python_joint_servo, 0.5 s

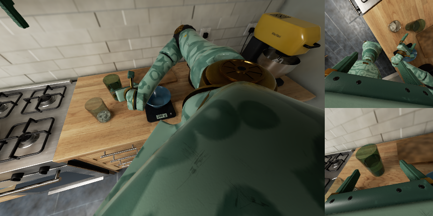R joints 89 57 -124 131 38 -115 -14, 463 -327 1055, 82 -40 -41, -48 -87 -11, 110. L joints 138 -10 -102 51 -90 130 -164, 405 -77 1396, 0 0 -100, 0 -100 0, 110. Torso joints 428. Camera 75 -63 1455, 30 -51 -81, -86 -51 0
right.servo_j([1.547, 1.001, -2.159, 2.291, 0.666, -2.011, -0.251])
right.gripper.move(0.110)
left.servo_j([2.416, -0.180, -1.774, 0.892, -1.572, 2.264, -2.869])
left.gripper.move(0.110)
torso.move(0.428)

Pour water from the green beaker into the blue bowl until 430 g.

right.servo_j([1.425, 0.957, -2.148, 2.235, 0.480, -1.974, -0.386])
